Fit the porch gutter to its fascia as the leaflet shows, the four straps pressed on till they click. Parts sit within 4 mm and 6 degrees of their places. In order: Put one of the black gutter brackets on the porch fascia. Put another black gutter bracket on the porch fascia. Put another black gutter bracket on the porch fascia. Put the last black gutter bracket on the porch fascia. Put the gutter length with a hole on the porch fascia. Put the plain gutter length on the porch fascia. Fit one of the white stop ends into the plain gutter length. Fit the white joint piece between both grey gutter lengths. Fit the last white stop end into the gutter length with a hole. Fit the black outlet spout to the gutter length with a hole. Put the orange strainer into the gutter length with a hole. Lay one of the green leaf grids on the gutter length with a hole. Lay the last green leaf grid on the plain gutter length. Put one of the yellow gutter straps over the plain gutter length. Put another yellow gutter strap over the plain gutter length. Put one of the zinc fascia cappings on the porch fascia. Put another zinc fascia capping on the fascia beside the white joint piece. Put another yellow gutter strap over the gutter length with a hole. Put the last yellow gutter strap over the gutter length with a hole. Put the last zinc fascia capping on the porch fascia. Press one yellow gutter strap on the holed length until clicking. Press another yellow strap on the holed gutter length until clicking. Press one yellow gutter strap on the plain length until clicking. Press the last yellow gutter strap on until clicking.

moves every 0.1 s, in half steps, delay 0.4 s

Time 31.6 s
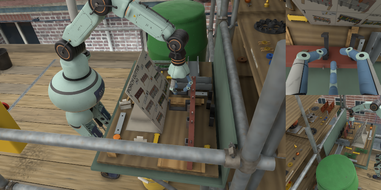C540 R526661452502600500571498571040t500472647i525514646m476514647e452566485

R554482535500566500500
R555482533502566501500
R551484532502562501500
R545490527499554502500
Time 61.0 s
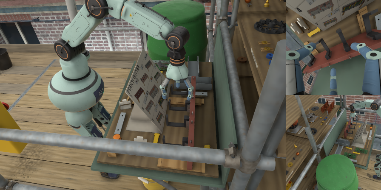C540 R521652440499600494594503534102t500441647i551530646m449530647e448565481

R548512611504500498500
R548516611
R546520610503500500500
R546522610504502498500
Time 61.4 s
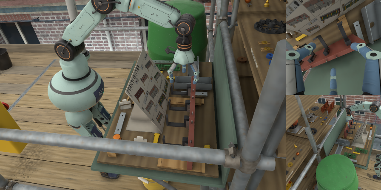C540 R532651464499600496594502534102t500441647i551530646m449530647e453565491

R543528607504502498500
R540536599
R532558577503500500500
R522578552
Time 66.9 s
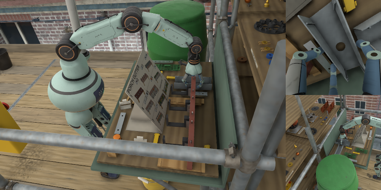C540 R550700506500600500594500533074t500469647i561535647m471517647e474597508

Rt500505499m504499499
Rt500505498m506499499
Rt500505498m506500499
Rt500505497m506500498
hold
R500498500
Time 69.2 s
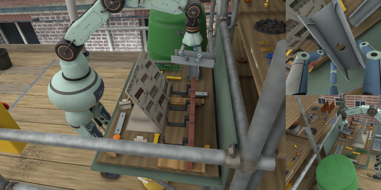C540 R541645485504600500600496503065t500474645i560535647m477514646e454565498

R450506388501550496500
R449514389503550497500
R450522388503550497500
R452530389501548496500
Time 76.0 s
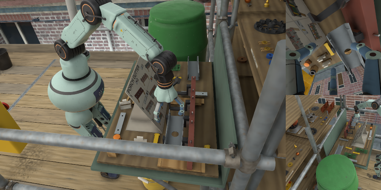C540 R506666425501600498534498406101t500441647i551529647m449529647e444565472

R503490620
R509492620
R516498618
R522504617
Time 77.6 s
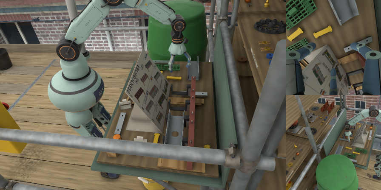C540 R532675523499600499536500407102t500441647i551529647m449530647e459569516

R556538583
R544536569
R528532542
R511528517
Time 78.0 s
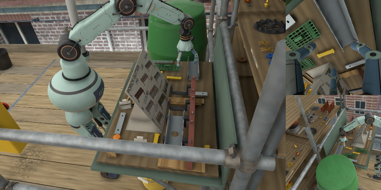C540 R546683544499600500536500407102t500441647i551529647m449530647e468587527

R503516503
hold
hold
R500500500
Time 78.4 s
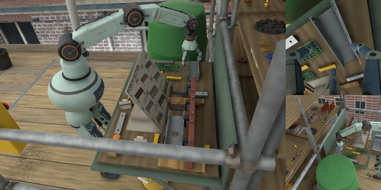C540 R552690555499600500537500407102t500441647i551529647m449530647e473602533

Rt500514500i507505500m509495500
Rt500518500i506504500m513492500
Ri506504500m513492500
Ri505503500m509495500
Ri505503500
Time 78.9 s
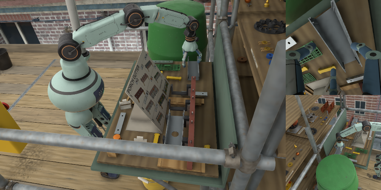C540 R552691554500600500537500407102t500441647i551529647m449530647e473602533

Ri505503500
Ri505503500
Ri505503500
hold
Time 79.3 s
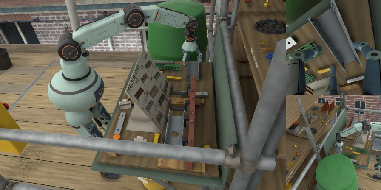C540 R552691554500600500537500407086t500459647i559534647m462522647e473602533

hold
hold
R500508500
R500518500501500498500
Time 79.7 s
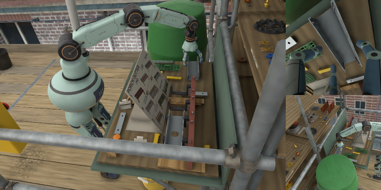C540 R552691554500600500537500407091t500459647i566538647m464521647e473602533

R498530499
R498536499
R498532499
R500522500
R500510500
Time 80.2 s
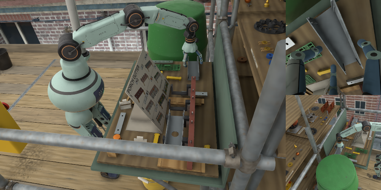C540 R552695554500600501537501407091t500459647i566538647m464521647e473603533

R500504500
hold
hold
Rt500513500i494496501m509495500
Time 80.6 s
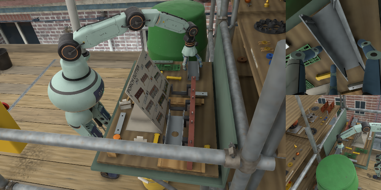C540 R552700554500600501537501407091t500459647i566538647m464521647e474606533

hold
Ri494497501m509495500
Ri495497500m506496500
Ri495497500
Ri495497500
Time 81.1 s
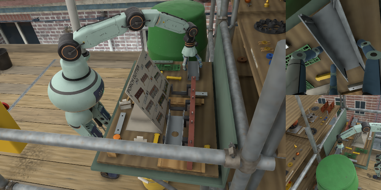C540 R552700554500600501537501407077t500468647i562536648m469518647e474606533

Rt500501499i493496501m502499500
Rt500502498i492495501m504499499
Rm505499499
Rt500503498m506500498
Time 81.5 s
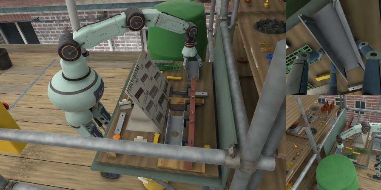C540 R552700554500600501537501407069t500471647i559534647m474514647e474606533

Rt500504499m507500498
hold
R500496500
R500488500
R498474496
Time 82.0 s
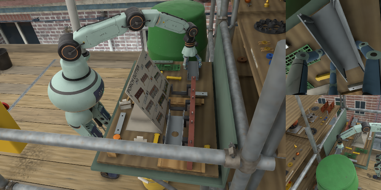C540 R552700554500600501537501407067t500471646i559534647m475514647e474606533

R487458484
R472446468500500497500
R454440446
R440440431500502497500
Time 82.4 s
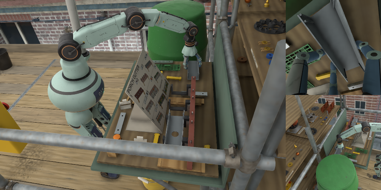C540 R552697554500600501537501407067t500472646i559534647m476514647e473604533

R434440423
R434440423498500499500
R434440423498500499500
R435442425498500499500
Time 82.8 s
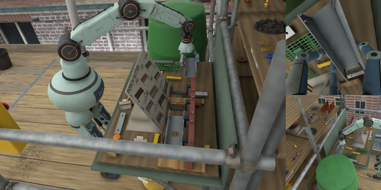C540 R543686544503600501536500407067t500472646i559534647m476514646e466583527

R436442420498502499500
R439446420498502499500
R447450414500500497500
R458456404498500496500
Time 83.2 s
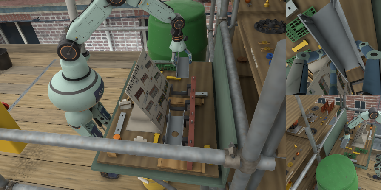C540 R528673527505600500536499407067t500472646i559534647m476514646e454563518

R470466396497502497500
R479474391497502497500
R492484389
R500492388498502496500
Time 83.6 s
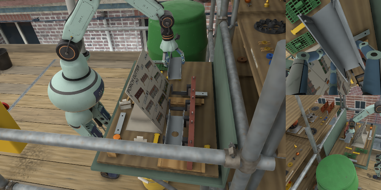C540 R517662508508600500535497406067t500472646i559534647m476514646e441551509

R507496386498502496500
R509498387498500496500
R508504400498500496500
R508508416498502496500
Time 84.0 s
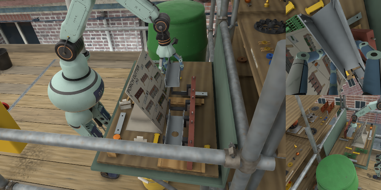C540 R514659484510599499534495406067t500472646i559534647m476514646e437549500

R504516451
R503520481
R501514496498500499500
hold
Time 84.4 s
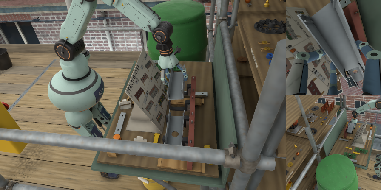C540 R516659462513599498533494406067t500472646i559534647m476514646e439553491

R500498500498500499500
hold
R500500503
R500504503500498500500
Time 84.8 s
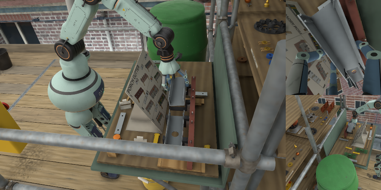C540 R516662459513599498533494406067t500472646i559534647m476514646e441554490

R502510504500498503500
R503512503
R502512501
R497510500
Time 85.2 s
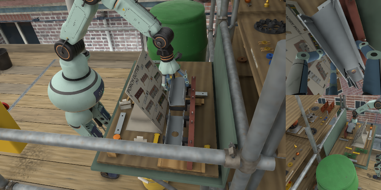C540 R516663459514599498534493406067t500472646i559534647m476514646e441554490

R496508499
R496506499502500501500
R497506500502500504500
R500506500500500506500
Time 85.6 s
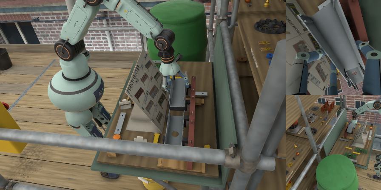C540 R516665460512599498534494406067t500472646i559534647m476514646e442556489

R503506500501500508500
R503508500503500513500t500498501m499501500
R506510500503500513500t500496502m498501500
R506514500501500511500t500495503m497501501
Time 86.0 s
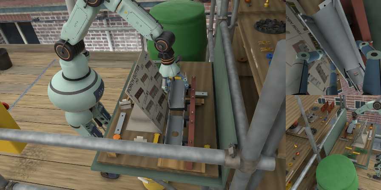C540 R516667460510600498534495406066t500473646i560534647m476514646e443557489

R503516500502500510500
R503520500t500500501m501502501
R500526500t500503499m503501500
R497528500
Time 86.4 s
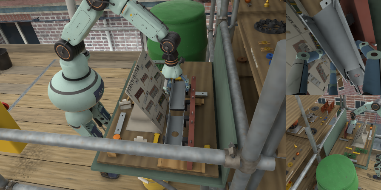C540 R517669460501600500534499406069t500469648i559533647m474514647e448561488

R499524502
R499518502
R499516502
R499510502
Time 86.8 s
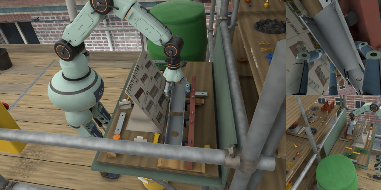C540 R517674459499600501534501406069t500470648i558534647m473515648e451565486

R499508502t500503498m503499498
Rt500504497m505499498
Rt500504496m506499497
Rt500504497m506499498
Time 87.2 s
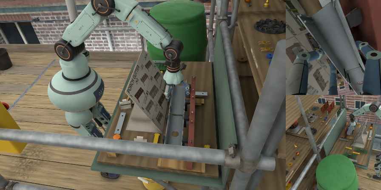C540 R517677460499600501534501406069t500470648i559534647m474515647e452566486

Rm506499498
Rt500503500m506500499
R501498498500500503500
R501498496500500506500
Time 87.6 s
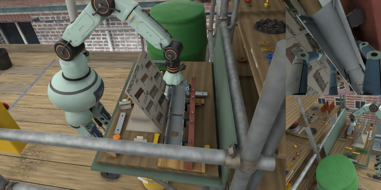C540 R517678460499600501534501406066t500472645i559534647m476514646e452566486

R501502496
R501506498
R501508498
R500508500
R501508498
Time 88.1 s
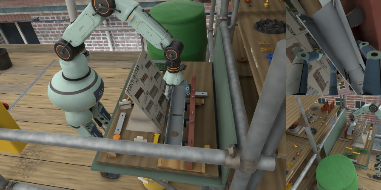C540 R517678459497600501534502406066t500473645i560534647m476513646e453567486

hold
R500502500
hold
Rt500498502i504502500m498501501
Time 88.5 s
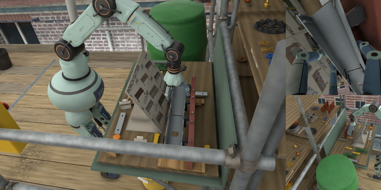C540 R517679459497600501534502406066t500473645i560534647m477513646e453568486

Rt500497503m497502502
Rt500496503m496503502
Rt500498501i504502500
Rt500501499i502501500m500501500
Rm502499499
Rt500502499i499500500
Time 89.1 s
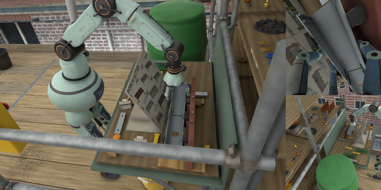C540 R517679459497600501534502406071t500471648i563536647m475514647e453568486

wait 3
R499490502
R497478500
R497472500
R497472500
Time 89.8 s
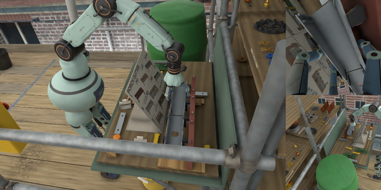C540 R517679459497600501534502406072t500471647i564537647m475515647e453568486

R500482500
hold
hold
hold
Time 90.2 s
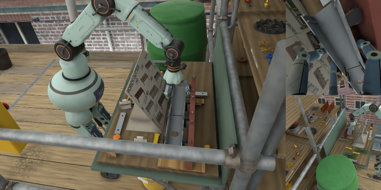C540 R517675459497600501534502406072t500472647i564537647m475515647e451565486

R498488499t500505500i496498500m505497500
R494474492500506500500i490495500
R478460476500522500500
R461450457500540500500i491495500
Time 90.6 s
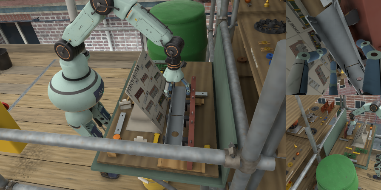C540 R517673459497600501534502406072t500472647i564537647m475515647e451565486

R448442441497556500500i491495500
R439440430497564500500i491494500
R437444426497568500500i491494500
R434452426497570500500i490494500
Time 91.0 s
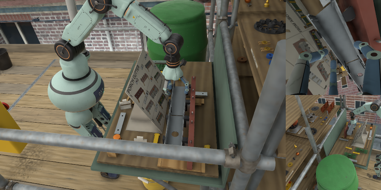C540 R514667456497600501523502403058t500476647i556532647m480512647e446560485

R435468428497568500500i490495500
R435484428498568499500i490494500
R437500426498568499500i489494500
R437514426499568502500i489494500
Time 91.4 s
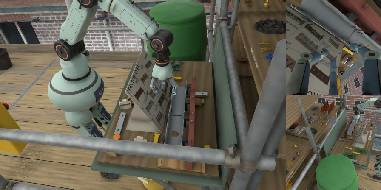C540 R500654441498600501475500403050t500476647i545526647m480512647e435553482

R437530429499566502500i489494500
R442542433497562500500i489493500
R454562449497550500500t500505498i494497498m506496498
R470580467498532499500t500500499i495497500m499500500
